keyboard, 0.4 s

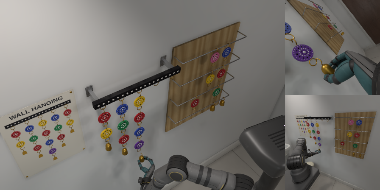R 9 1312 870, -55 0 83, 83 -1 55, 24, tips 13 19 104, 18 55 106, 3 57 105. Base. Camera 2167, 0 69 72, 100 -1 0

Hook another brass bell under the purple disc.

> a10 r1 w21 e1 x15
